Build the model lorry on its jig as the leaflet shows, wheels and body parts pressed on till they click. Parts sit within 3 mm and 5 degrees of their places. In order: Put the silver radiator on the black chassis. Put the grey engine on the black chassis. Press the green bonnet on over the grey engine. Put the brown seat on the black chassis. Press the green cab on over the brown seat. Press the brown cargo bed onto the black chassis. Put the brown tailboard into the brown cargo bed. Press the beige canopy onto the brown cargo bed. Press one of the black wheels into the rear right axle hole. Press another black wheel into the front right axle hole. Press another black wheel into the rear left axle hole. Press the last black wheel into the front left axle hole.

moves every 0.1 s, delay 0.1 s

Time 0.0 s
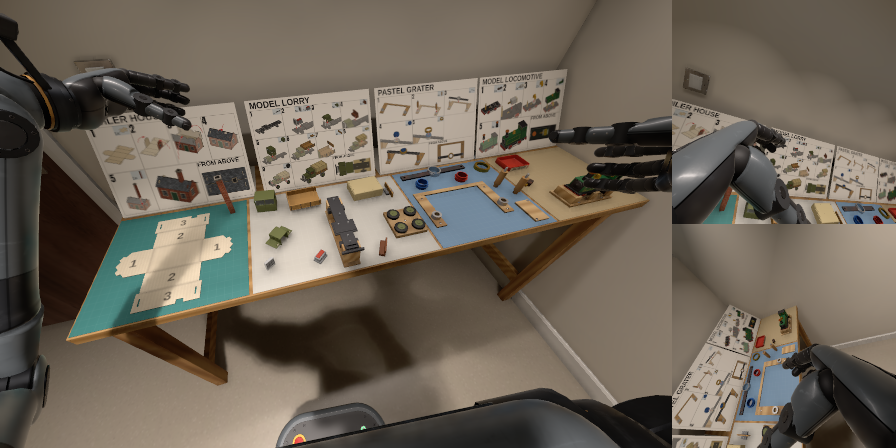C547 R584540327464549580590540516096t517487622i529606624m506607625r482607621e622557227 L431538356579548537540505409096t517513622i529394624m506393625r482393621e388589260

hold
R500497500 L500497500
R500490500e500490501 L500490500e500490501
R500482500e500482500 L500482500e500482500
R500478500e500478500 L500478499e500478500
R500479499e500479500 L500479499e500479500
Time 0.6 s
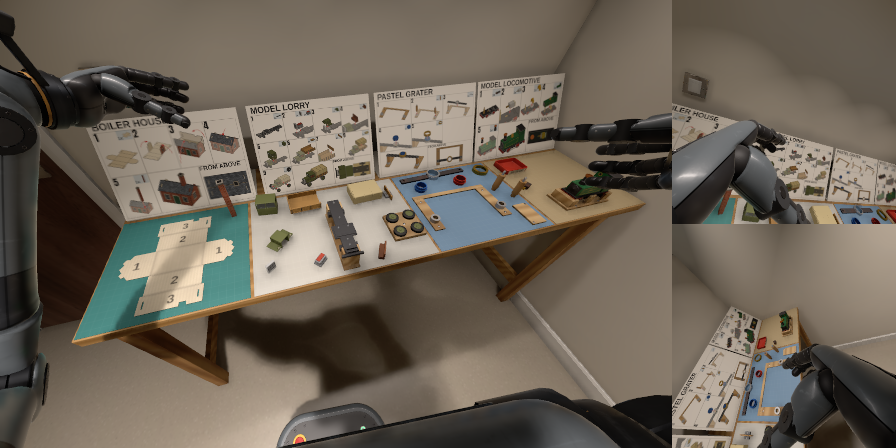C547 R584539327464549580590540516096t517487622i529606624m506607625r482607621e622558227 L431537356579548537540505409096t517513622i529394624m506393625r482393621e388590261

R500483499e499482498 L500482500e501482498
R500491500e499490498 L500491500e501489498
hold
hold
hold
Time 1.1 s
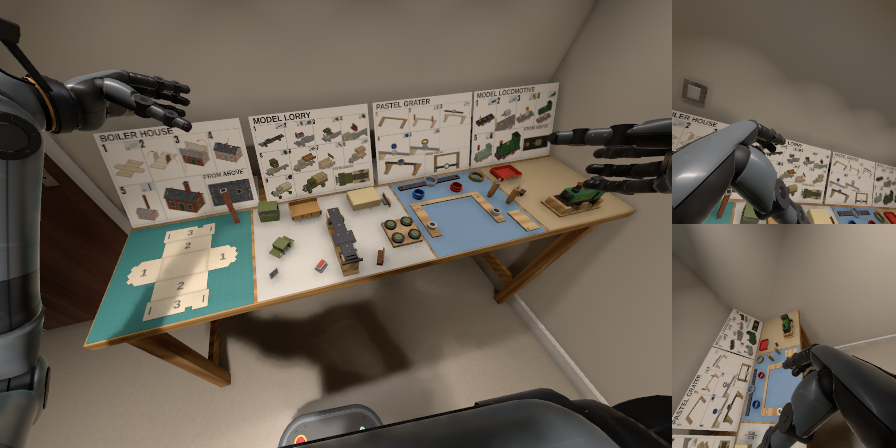C547 R584541327464549580590541516096t517487622i529606624m506607625r482607621e622558227 L431539356579548537540505409096t517513622i529394623m506393625r482393621e388589260

hold
hold
B500500497
B500500491
B500500482
B500500473
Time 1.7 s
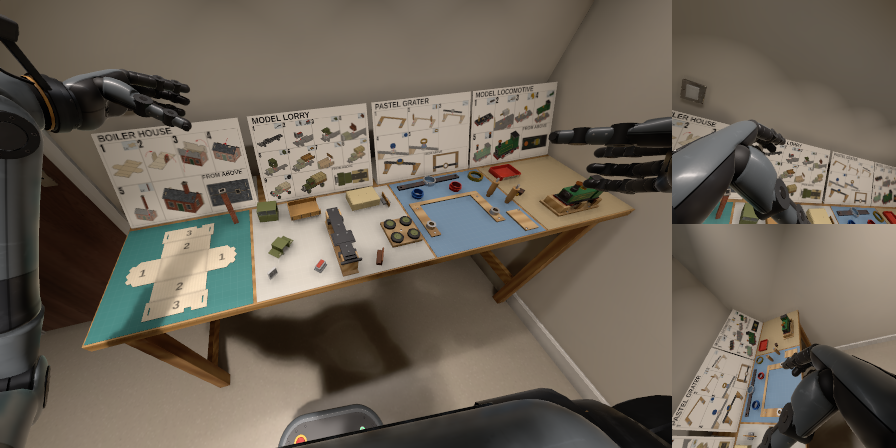C547 R584540327464549580590540516096t517487622i529606624m506607625r482607621e622557227 L431538356579548537540505409096t517513622i529394623m506393625r482393621e389589260

L502499501 B500500465
R502500499 B500500458
L501500500 B500500451
B500500445
L501500500 B500500439
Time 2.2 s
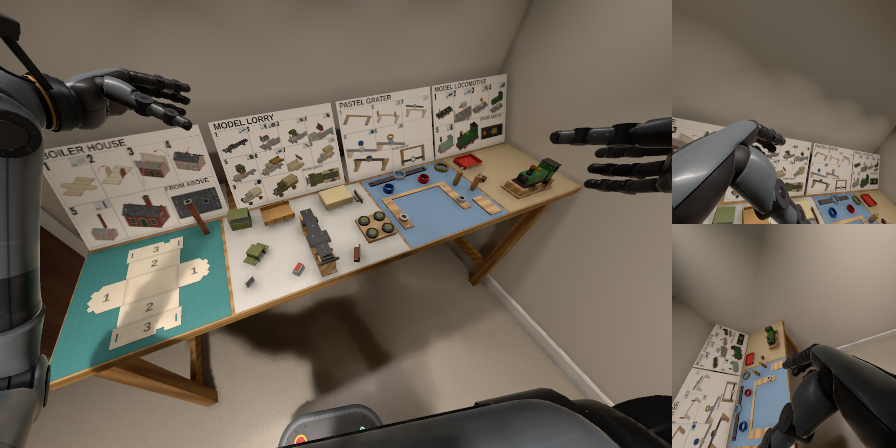C547 R584540327464549580590540516096t517487622i529606624m506607625r482607621e622558227 L431538356579548537540505409096t517513622i529394623m506393625r482393621e389589260

B500500434
B500500429
R501500499 B500500425
B500500422
B500500420
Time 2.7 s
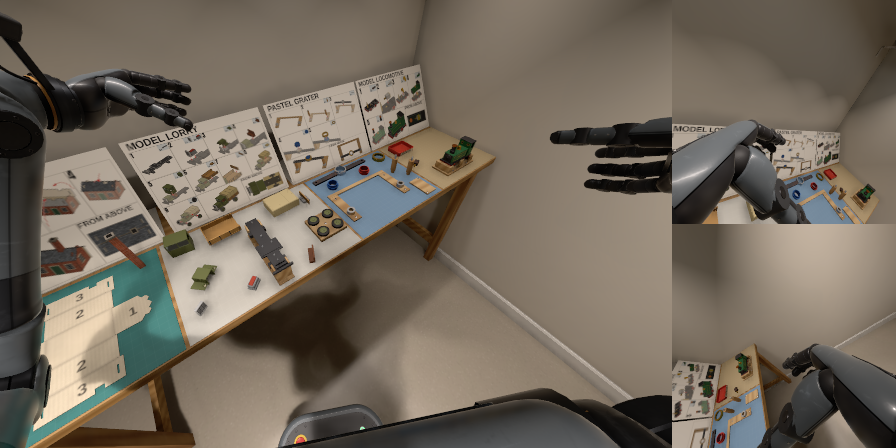C547 R585540327464549580590541516096t517487622i529606624m506607625r482607621e622558226 L431538356579548537540505409096t517513622i529394623m506393625r482393621e389589260

B500500418
B500500418
B500500419
B500500420
B500500422
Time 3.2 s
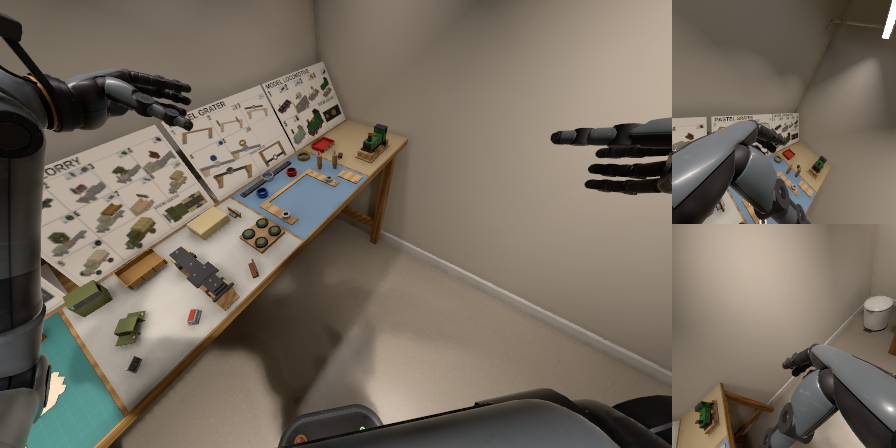C547 R585540327464549580590541516096t517487622i529606624m506607625r482607621e622558226 L431538356579548537540505409096t517513622i529394624m506393625r482393621e389589260

B500500425
B500500429
B500500433
B500500438
B500500444
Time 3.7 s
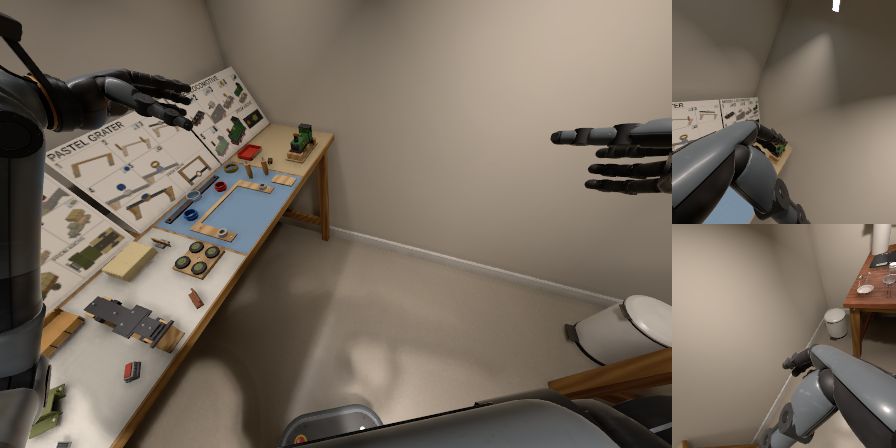C547 R585540327464549580590541516096t517487622i529606623m506607625r482607621e621558226 L431538356579548537540505409096t517513622i529394623m506393625r482393621e388589260

R499500500 B500500451
B500500458
L499500499 B500500466
B500500474
R499499501 B500500481
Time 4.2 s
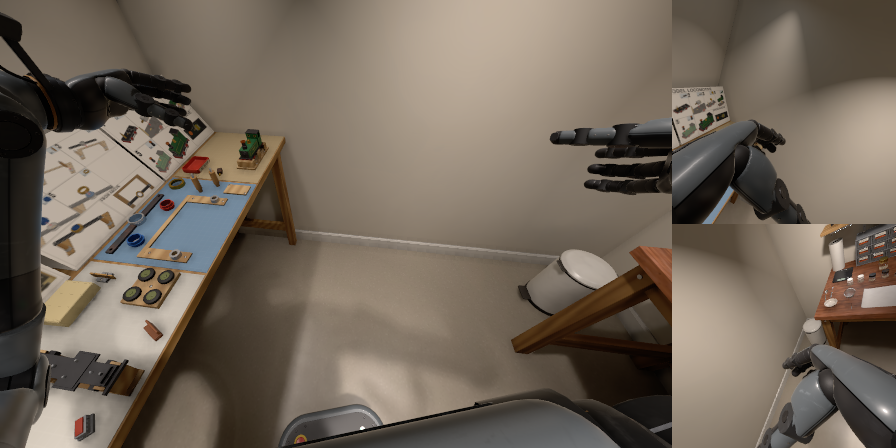C547 R584540327464549580590541516096t517487622i529606623m506607625r482607621e621558226 L431538356579548537540505409096t517513622i529394623m506393625r482393621e388589260

L499500500 B500500489
R499500501 L498500500 B503500497
R499500500 B513500501
B528500501
B542500500
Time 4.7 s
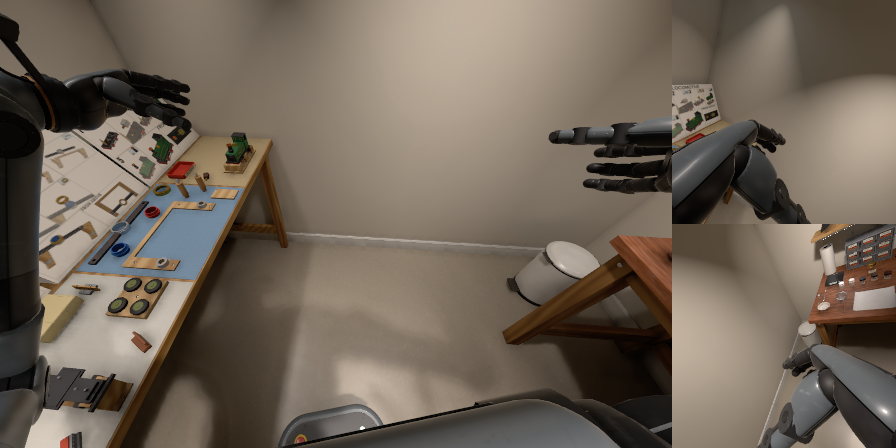C547 R584540327464548580590541516096t517487622i529606623m506607625r482607621e621558228 L430538356579548538540505409096t517513622i529394623m506393625r482393621e388589262

B548500500
B547500501
B539500501
B525500500
B510500501
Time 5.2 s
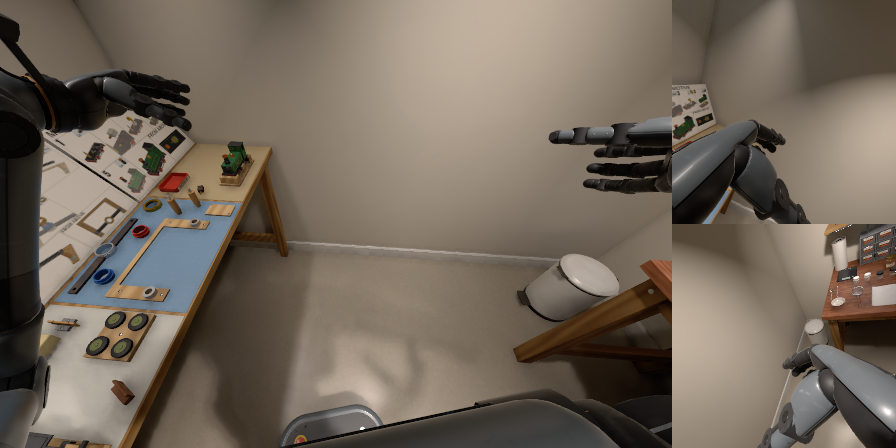C548 R584541327464549579590541516096t517487622i529606623m506607625r482607621e622557225 L431539356579548537540504409096t517513622i529394623m506393625r482393621e389589258

B501500505
B499500513
B499500522
R498501504 B500500530
L498501502 B500500537
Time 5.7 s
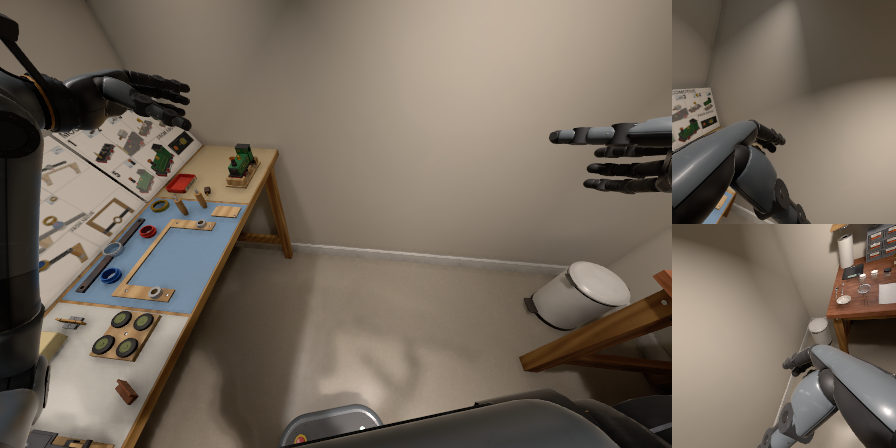C547 R584540327464548580590541516096t517487622i529606623m506607625r482607621e621558228 L430538356579548537540505409096t517513622i529394623m506393625r482393621e388589261

L498500499 B500500544
R499499498 B500500551
B500500557
B500500562
B500500566
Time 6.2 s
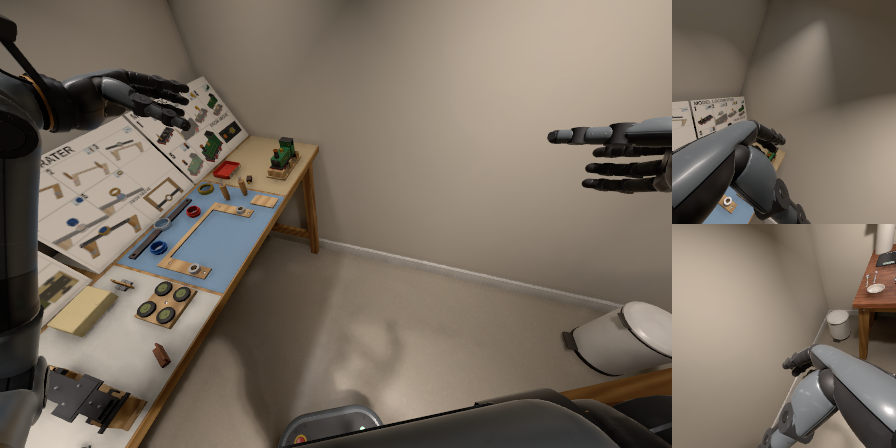C547 R584540327464548580590541516096t517487622i529606623m506607625r482607621e622557227 L430538355579548537540505409096t517513622i529394623m506393625r482393621e388589260

L499500500 B500500571
B500500575
B500500579
R499499500 B500500581
L499500500 B500500582
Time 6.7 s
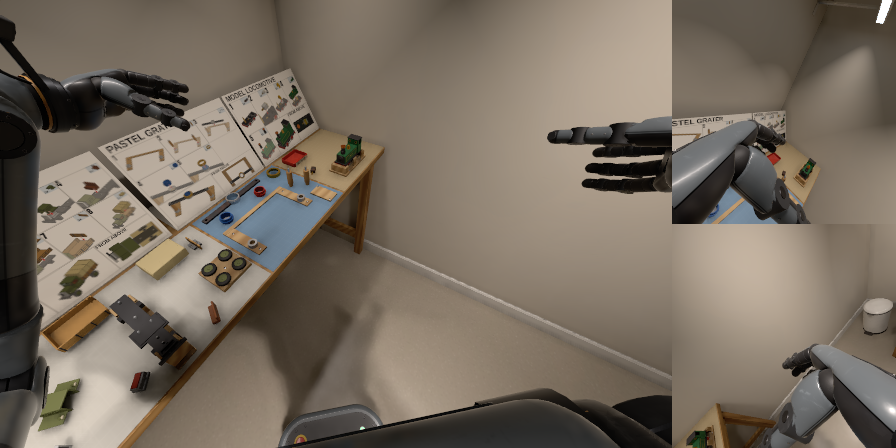C547 R584540327464549580590541516096t517487622i529606623m506607625r482607621e622557227 L430538355579548537540505409096t517513622i529394623m506393625r482393621e388589260

B500500582
B500500581
R500500499 B500500580
B500500579
B500500577
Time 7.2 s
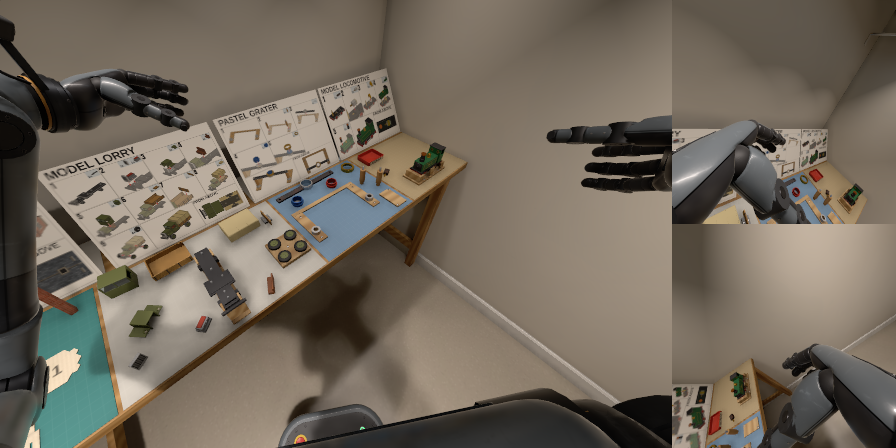C547 R584540328464549580590540516096t517487622i529606623m506607625r482607621e622557227 L430538355579548537540505409096t517513622i529394623m506393625r482393621e388589260

B500500574
B500500569
L501500500 B500500564
R501500499 B500500558
B500500552
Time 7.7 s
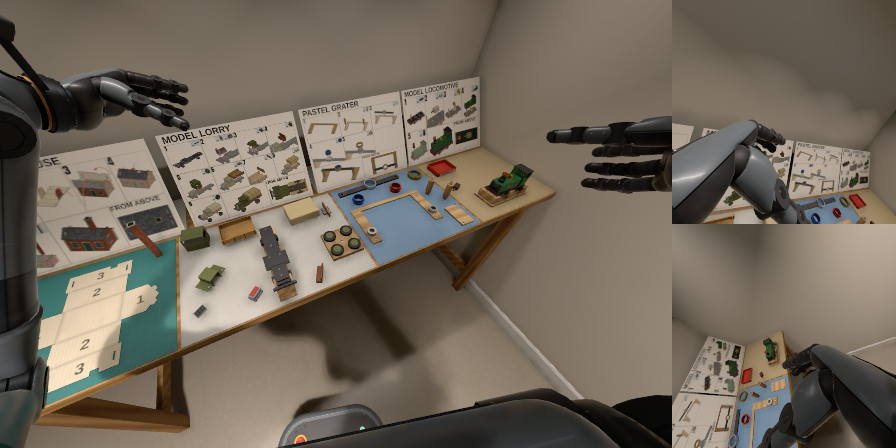C547 R584540327464549580590540516096t517487622i529606623m506607625r482607621e622557227 L430538355579548537540505409096t517513622i529394623m506393625r482393621e389589260

B500500545
B500500538
L501500500 B500500531
R501500499 B500500523
B500500516
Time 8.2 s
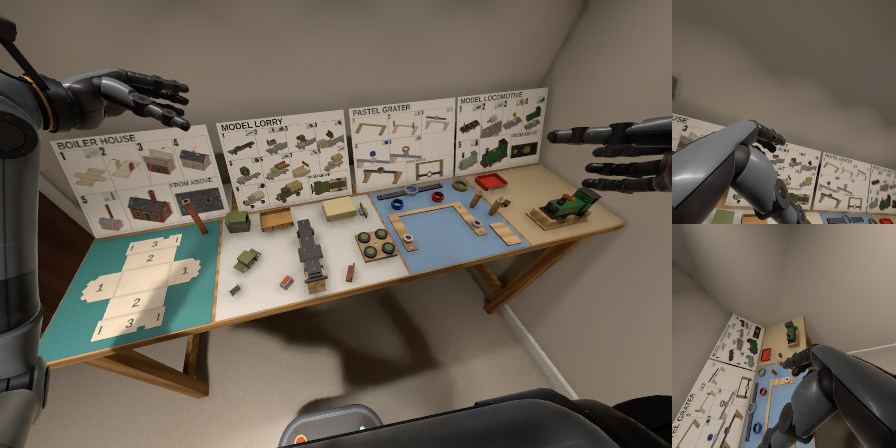C547 R584540327464549580590540516096t517487622i529606623m506607625r482607621e622557227 L430538355579548537540505409096t517513622i529394623m506393625r482393621e389589260

R501500499 L502499500 B500500508
hold
R501500500
hold
hold
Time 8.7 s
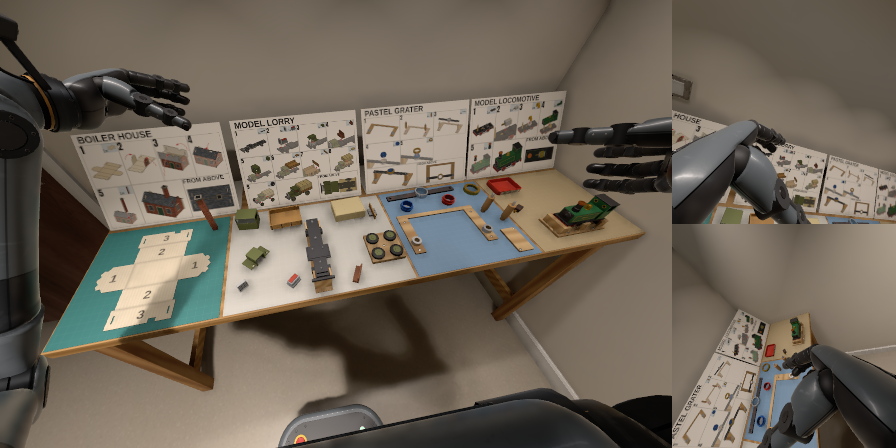C547 R584540327464549580590540516096t517487622i529606623m506607625r482607621e622558227 L431538356579548537540505409096t517513622i529394623m506393625r482393621e388589260

hold
hold
Lr501511502
Lr504542495
Lr505563468
Lr504552450
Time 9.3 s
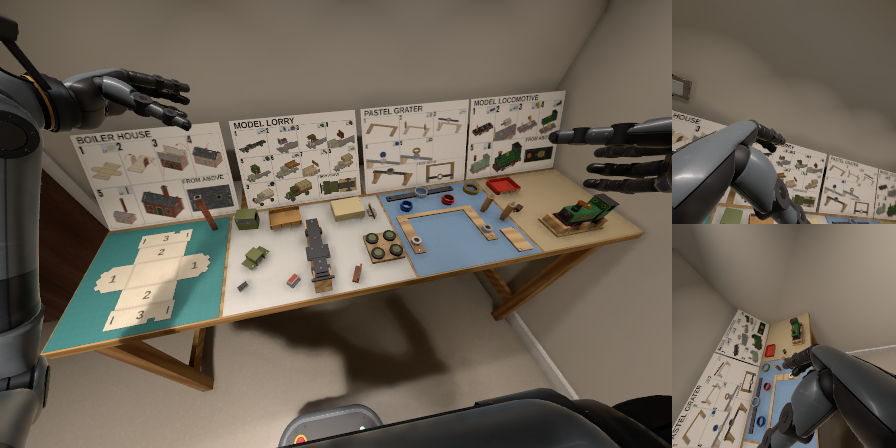C547 R584540327464549580590541516096t517487622i529606623m506607625r482607621e622558227 L431538356579548537540505409096t517513622i529394623m506393625r485422621e388589260

Lr501525456
hold
Lr500501493
Lr500499495
hold
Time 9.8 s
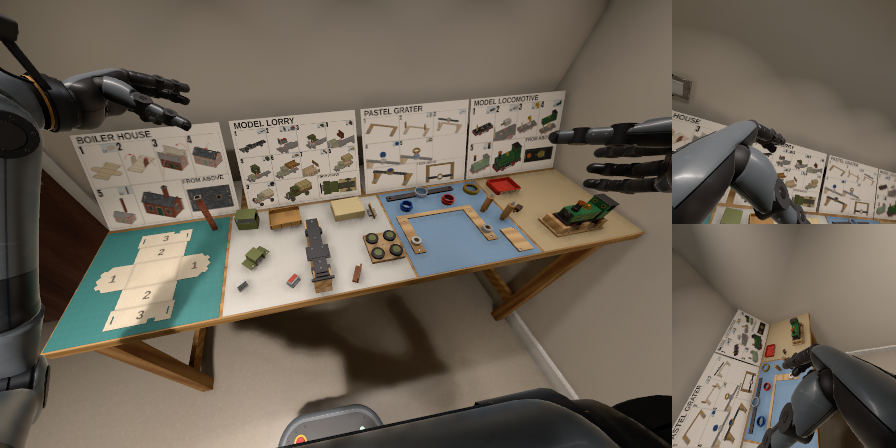C547 R584540327464549580590541516096t517487622i529606623m506607625r482607621e622558227 L431538356579548537540505409096t517513622i529394623m506393625r487461570e388589260

Rr501490501
Rr504458495
Rr505437468
Rr504448448
Rr501476454
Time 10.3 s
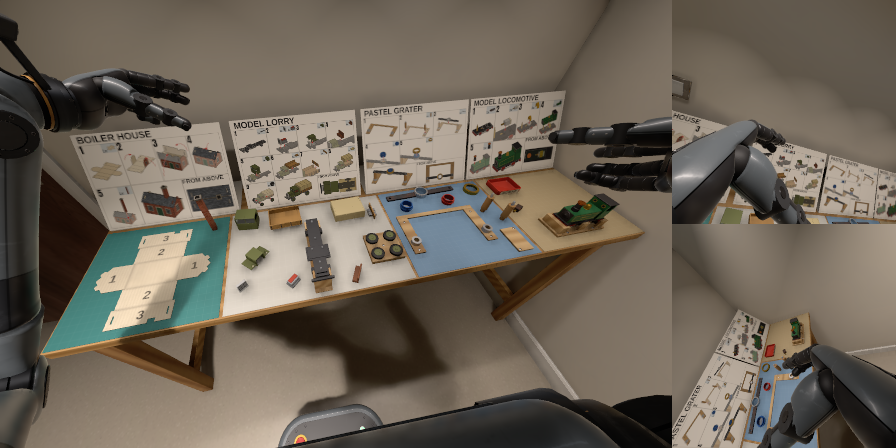C547 R584540327464549580590541516096t517487622i529606623m506607625r487552604e622558227 L431538356579548537540505409096t517513622i529394623m506393625r487460567e388589260

Rr500496476
Rr500500492
Lt500499500
R498502502499498503500t500506502i499494501m500494500 L500508497499499502500t500494502i499506501m500506500
R496506505499494508500t500511502i499489501m500488500 L500522493496497504500t500489502i499511501m500512500
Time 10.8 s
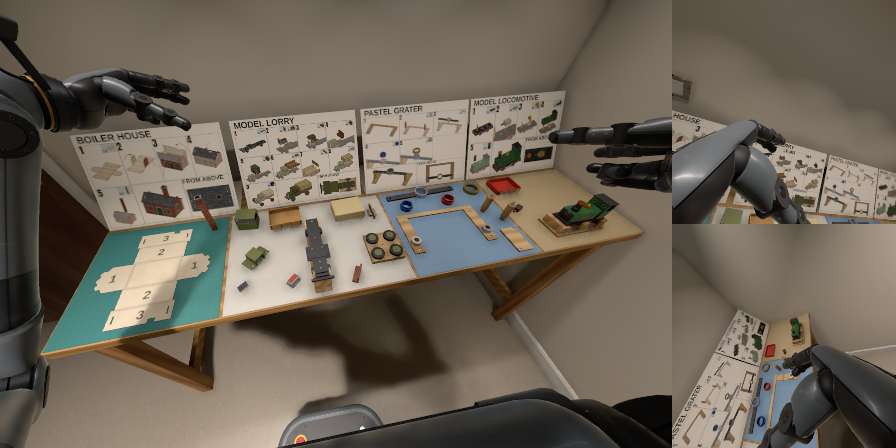C547 R584540327463549579590541516096t517487622i529606624m506607625r487540567e622558227 L431539355579548537540505409096t517513622i529394624m506393625r487460567e388589260

R496509508497492511500t500512502i499489501m500488500 L500533490494495507500t500486502i499511501m500512500
R498510511494492513500t500512500i499488500m500488500 L501539487494495509500t500489500i499512500m500512500
R499511514491492514500t500510500i499488500m500488500 L502543486493495509500t500491499i499512500m500512500
R500512516489494514500t500509500i499489500m500488500 L502545487492494509500t500491499i499511500m500512500
R499514516489495514500t500510500i500496500m500494500 L501545487493494509500t500489500i499511500m500512500
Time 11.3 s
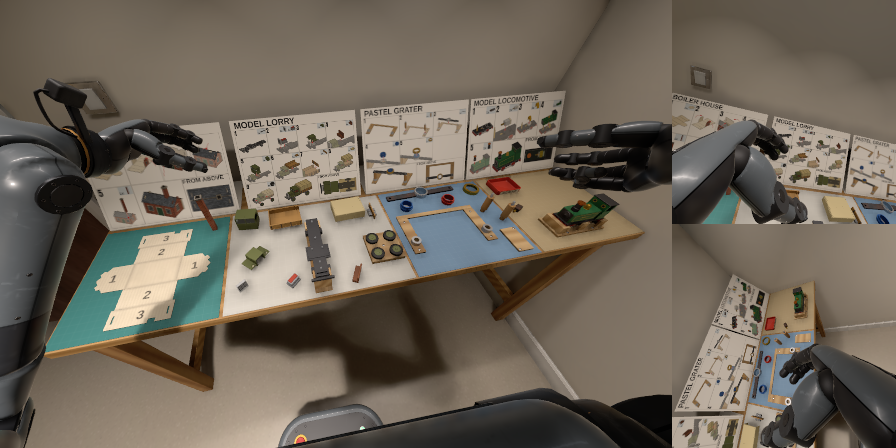C547 R582546333442546567575563522066t517505624i527586625m506588625r487540567e622559229 L431559349567563538549501413065t517495624i527414625m506412625r487460567e387594250

R498516515490496516500t500503500i500495500m500495500 L501546486493494510500t500487500i499512500m500512500
R496517514492497517500t500502500i500497500m500497500 L501545486492494510500t500489500i499512500m500512500
R496518513493499517500t500502500m500497500 L502545487492494509500t500490500i499505500m500510500
R495520513493500517500 L502546487492494509500t500492500i499506500m500505500
R493521513494500518500t500499500 L501546487492494509500t500497499i500504499m500503499r500500499
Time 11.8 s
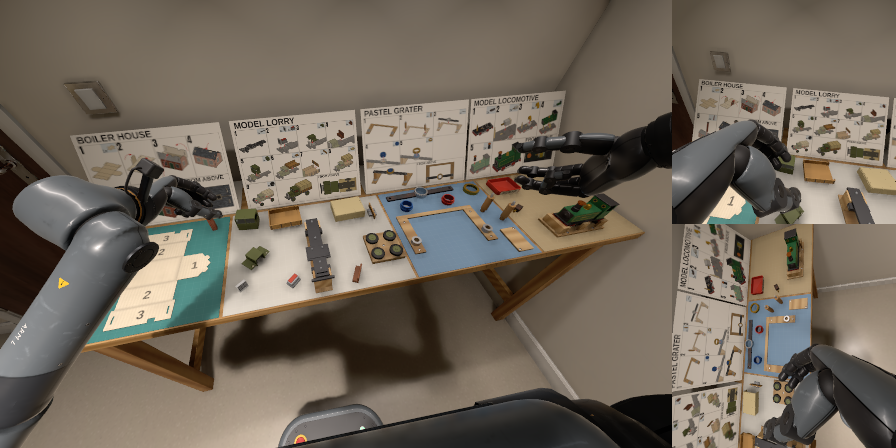C547 R579555341426535557550585513053t517511624i527580625m506581625r487540567e623558234 L431585341550579535559498419033t517479624i526428625m506430625r487460567e387597237

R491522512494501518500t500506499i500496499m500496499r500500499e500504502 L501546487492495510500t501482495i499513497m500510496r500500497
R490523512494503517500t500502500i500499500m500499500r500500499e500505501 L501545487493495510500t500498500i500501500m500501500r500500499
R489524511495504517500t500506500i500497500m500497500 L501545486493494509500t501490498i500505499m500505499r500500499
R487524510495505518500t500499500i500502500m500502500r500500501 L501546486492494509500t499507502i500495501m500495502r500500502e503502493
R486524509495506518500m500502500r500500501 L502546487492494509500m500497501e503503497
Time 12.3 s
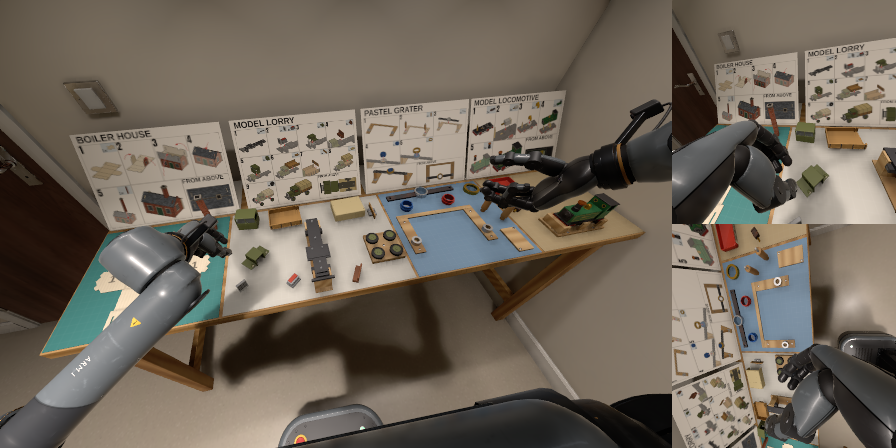C547 R574567348419515557519598501046t517516624i526578625m506578624r487540566e623561237 L431611333531591527568499427016t518468622i525436624m506436623r487460565e388599229

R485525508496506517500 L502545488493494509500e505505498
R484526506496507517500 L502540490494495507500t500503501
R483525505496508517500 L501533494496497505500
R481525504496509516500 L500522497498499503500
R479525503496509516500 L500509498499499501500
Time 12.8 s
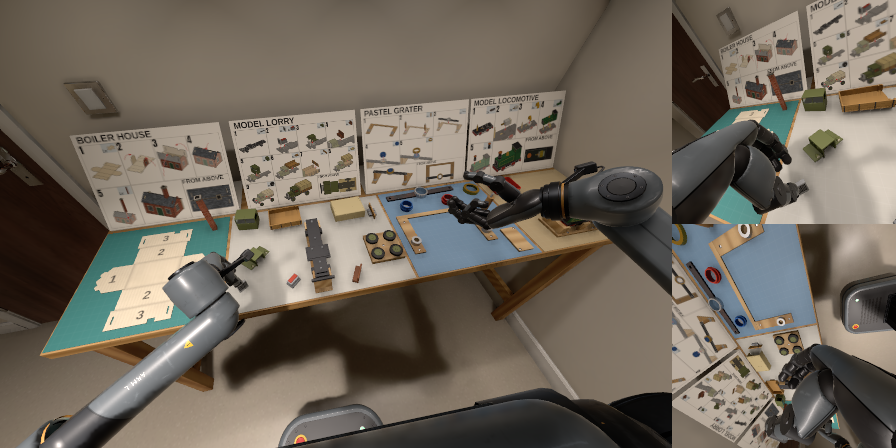C547 R565581352427494568485599492050t517514624i527580624m506580624r487540567e620570236 L431633328516597520574501433026t517475624i525432624m506432624r487460567e391602228

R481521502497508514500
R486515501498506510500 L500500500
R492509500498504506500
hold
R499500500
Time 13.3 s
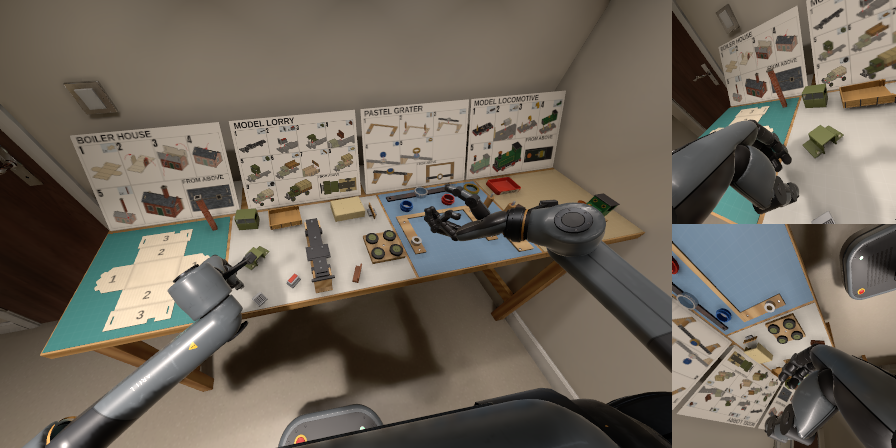C547 R558589354437484576465593490050t517514624i527580624m506580624r487540567e617579234 L431634328516597519574501433026t517475624i525432624m506432624r487460567e391602228

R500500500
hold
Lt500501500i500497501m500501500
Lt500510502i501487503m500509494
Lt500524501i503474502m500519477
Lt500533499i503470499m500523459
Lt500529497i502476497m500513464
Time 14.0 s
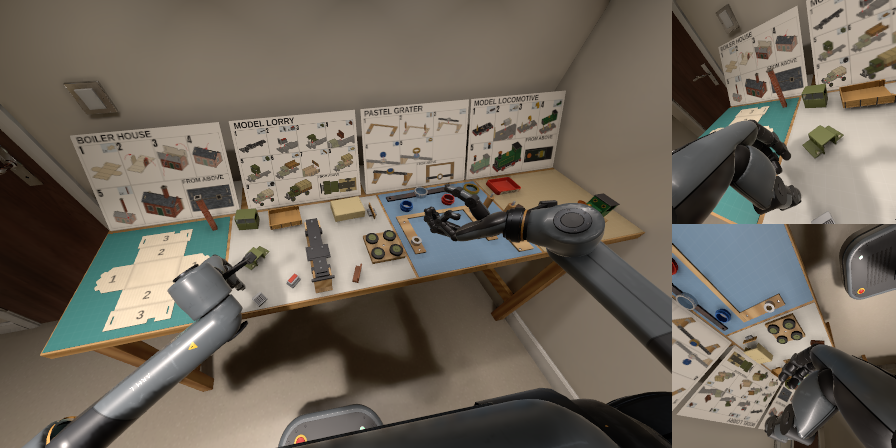C547 R558589354437485576465593490050t517514624i527580624m506580624r487540567e617579234 L431634328516597519574501433037t517484625i527419627m506443616r487460567e391602228

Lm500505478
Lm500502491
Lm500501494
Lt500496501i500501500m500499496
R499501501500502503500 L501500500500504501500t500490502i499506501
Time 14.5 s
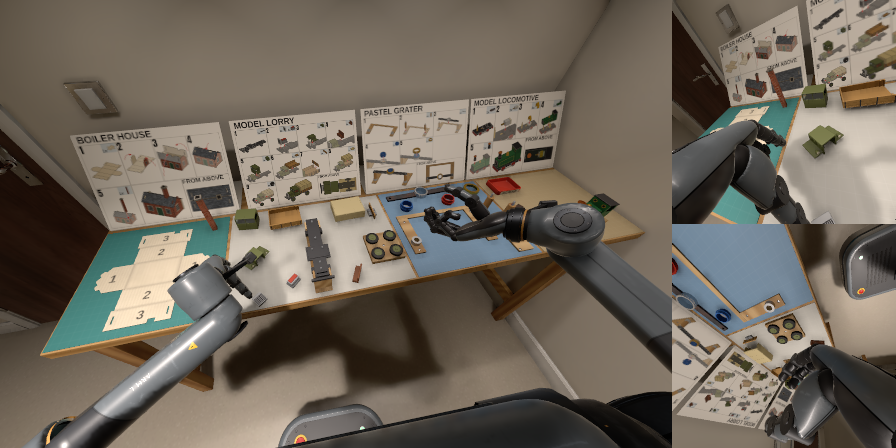C547 R558589354437485576466593490050t517514624i527580624m506580624r487540567e617579234 L431634328516597519574501433070t517513621i529397624m506457577r487460567e391602228

R498504502501504508500 L503501499500508502500t500485502i499510500
R497507503500507512500 L504501498499512502500i499509499
R496510503498509514500 L505501498499516503500
R494511502497509516500 L505502498500517503500i500506493e486485497
R494510503497510516500 L505502498499517503500t500499496i499510486e486484498
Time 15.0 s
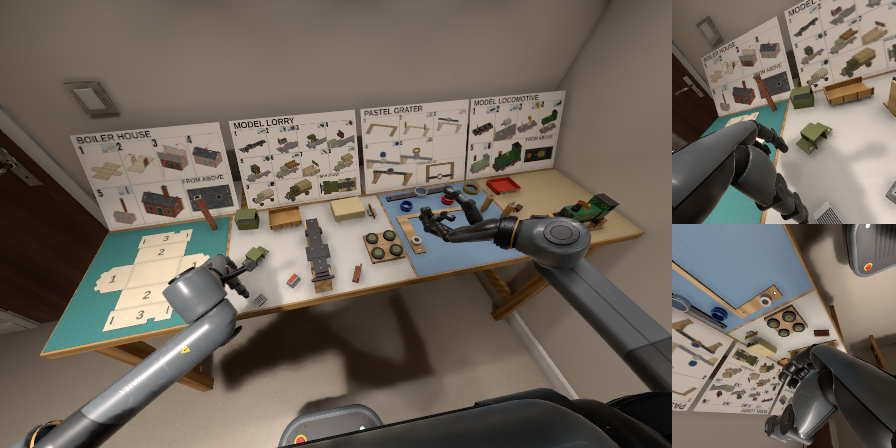C547 R557592355448476582450586494050t517514624i527580624m506580624r487540567e612587232 L433634327515598515561503421047t517497625i527410625m506456575r487460567e388599227

R494510503497510515500 L505501498499518503500t500494492i499511485e488485499
R493510503496510515500 L506501498500518503500t500489484i499510490e489485499
R493509504496510516500 L506502498500517503500t500490486i500503496
R493507504497511516500 L505502498499517503500t500491491i500503499
R493507504496511515500 L505502498499517503500t500495502i499509498m500500498r500500499
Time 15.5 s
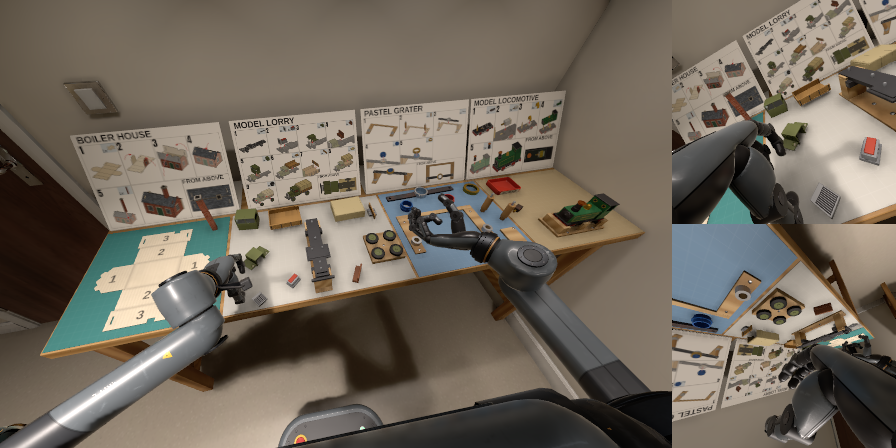C547 R554598357473470591426567501050t517514624i527580624m506580624r487540567e603598228 L436635326513599510531505405029t517486610i527425609m506456575r487460567e381591226

R493507505496510515500 L506502498500517503500t500499499i500502500m500501500r500500499
R493506505496510515500 L506502498500518504500t501496498i500503499
R493506504496510515500 L505501498499517504500t500499497i500496501m500500501r500500501
R492505505496510515500 L505501498499517503500r500500501
R492504505496509515500 L506502498499517503500
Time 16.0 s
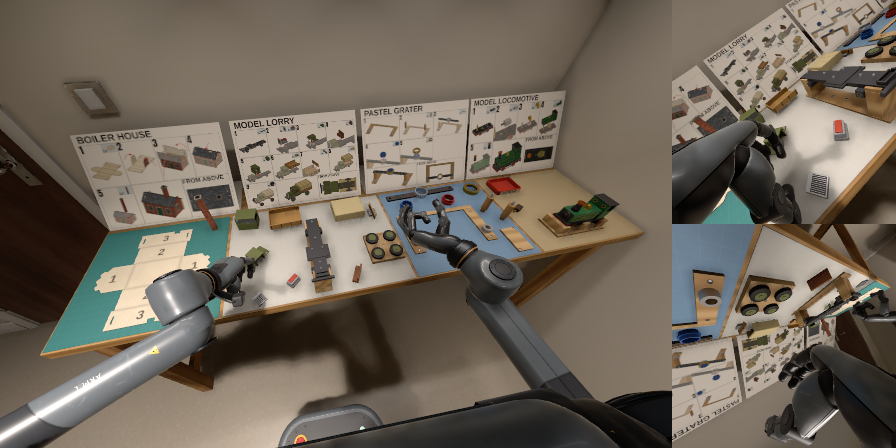C547 R551602360501473596411543513050t517514624i527580624m506580624r487540567e593606226 L439637325508600504498504400021t518480607i526429608m506457575r487460566e377583228

R493504505495509516500 L506502498499517503500
R495504505494509516500 L506502498499517503500
R495503506494508516500 L506501498500517503500
R495502506494507516500 L506502498500518503500
R496502506494507516500 L505505498499515503500
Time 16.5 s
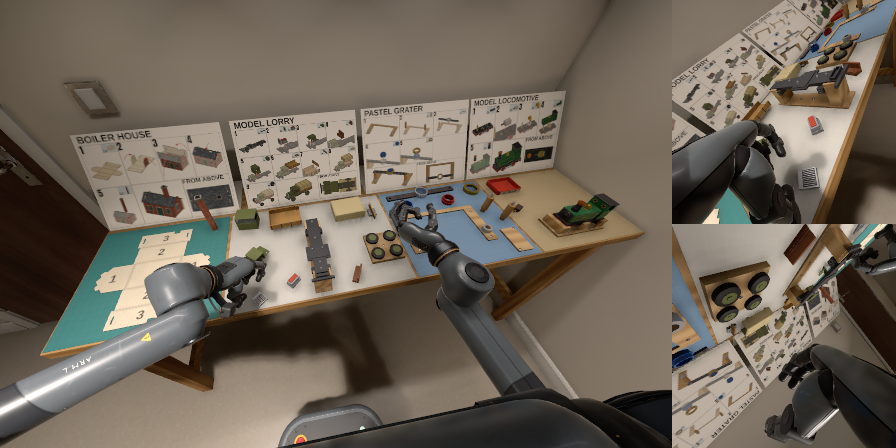C547 R548605363524487596405517527050t517514624i527580624m506580624r487540567e586611228 L442638323502600501465502406023t517481607i526427609m506456575r487460567e374576233

R496501506493507516500 L504510498499510502500
R497501506492506516500 L502509499499506501500
R498500506492505516500 L500504500500502500500
R499500505493504514500
R499500504494503510500
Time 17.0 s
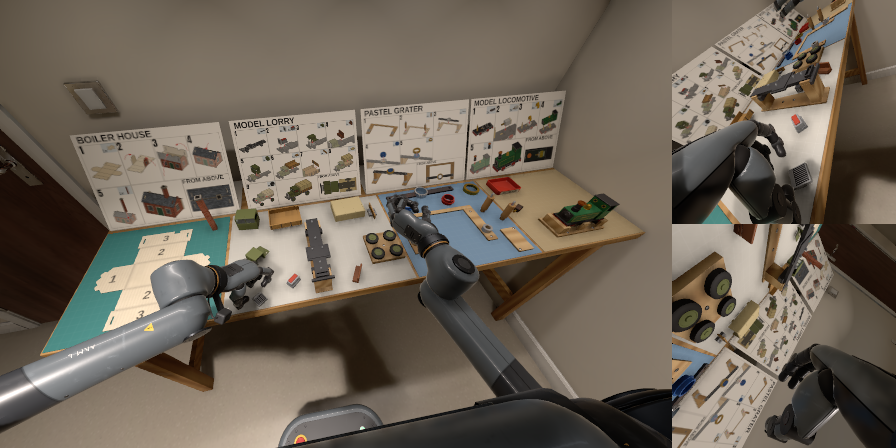C547 R547606367537509592408492538050t517514624i527580624m506580624r487540567e587611234 L443641323499600500449499414023t517481607i526427609m506456575r487460567e373575236

R500499502496501506500
R500499501
R500500500
hold
hold
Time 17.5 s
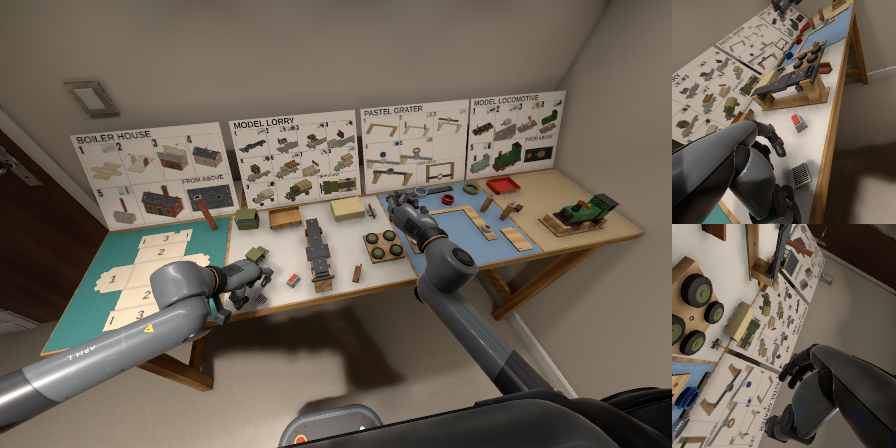C547 R547606368538519591410485541050t517514624i527580624m506580624r487540567e590610237 L443641323499600500449500414023t517481607i526427609m506456575r487460567e373575236

L500506500498500501500
L501514501496499502500
L501518501
R501500500 L501517501
R500499500 L500512499499500500500
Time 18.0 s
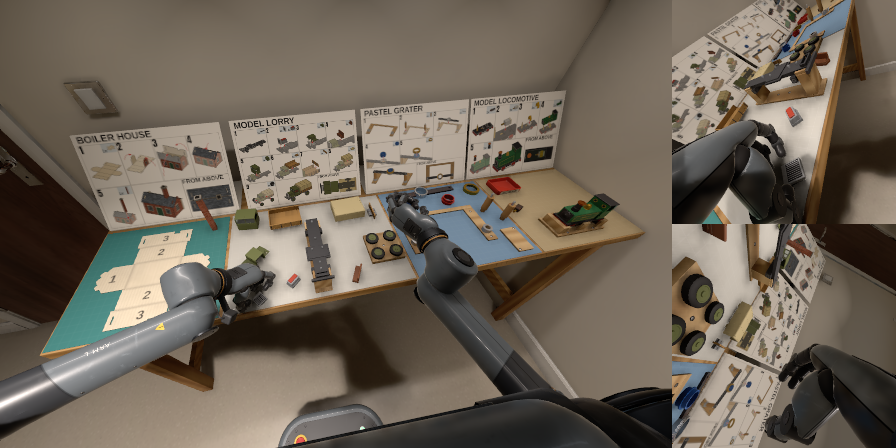C547 R547606368538519591410485541050t517514624i527580624m506580624r487540567e589610237 L443647323497600496450496413023t517481607i526427609m506456575r487460567e375578237

hold
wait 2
Lt500497500i500503501
Lt500495501i500504501
Li500504501
Lt500497500i500504500
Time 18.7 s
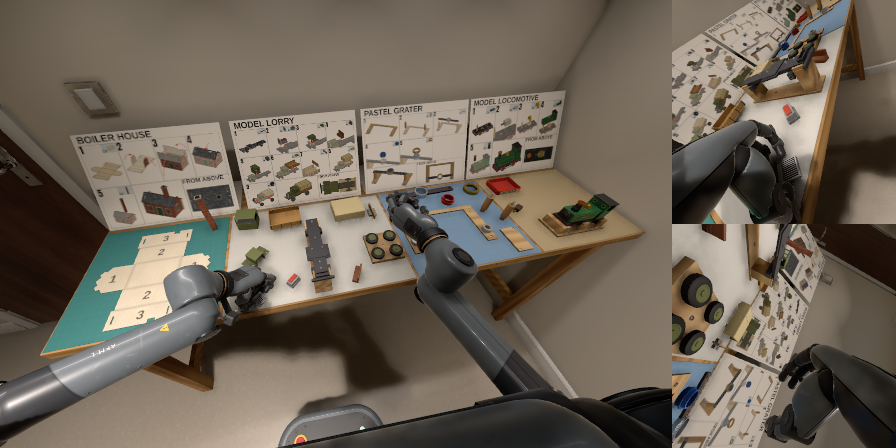C547 R547606368538518591410485541050t517514624i527580624m506580624r487540567e590610237 L443649323498600496450495413018t517478608i526430608m506456575r487460567e375579238

Li500505501
Lt500498500
Lt500498500i500504501
Lt500501500i500501500
Lt500499499i500502499m500500498r500500498
Lt501498499i500503499m500500497r500500497
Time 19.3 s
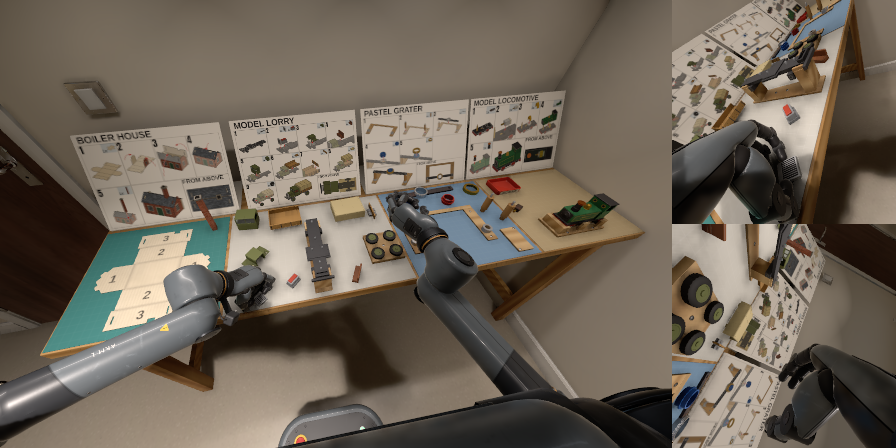C547 R547606368538518591410485541050t517514624i527580624m506580624r487540567e589610237 L444649323498600496450495413014t517475608i526434609m506456575r487460567e375579238

Lt501496499i500504499m500500497
L499498500m500500497r500500497
L499494500m500500497r500500497
L499491500t500496499m500500497r500500497
R501500499 L500491500i500504499m500500497r500500497e497493502
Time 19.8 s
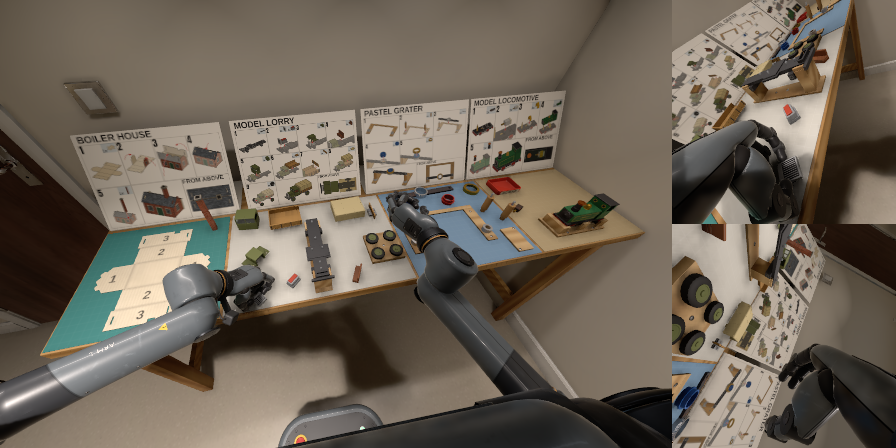C547 R547606368538518591410485541050t517514624i527580624m506580624r487540567e590610237 L443648323497600496450495413012t518474608i526435609m506456571r487460563e375579238

L501491500e497493502
R500500500 L501491500m500500497r500499498e498494501
L500491500e498494501
L500493500
L500496500m500500499r500499499
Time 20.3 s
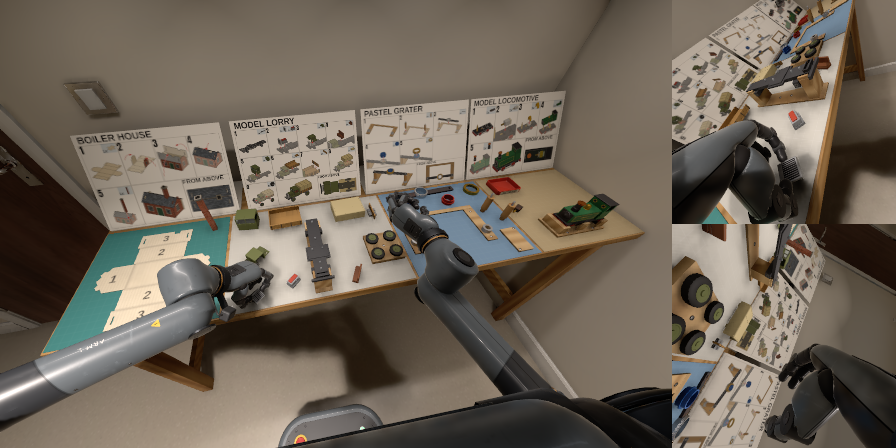C547 R547606368538518591410485541050t517514624i527580624m506580624r487540567e589610237 L443643323497600496450495413012t517474608i526436609m506456566r487459559e374575238

hold
hold
R500500500500501501500t500501500 L500498500
R497499499497501505500t500506500i499494500m500494500 L501488501501498500500
R494497498494501509500t500512500i499489500m500488500 L503479502503496499500
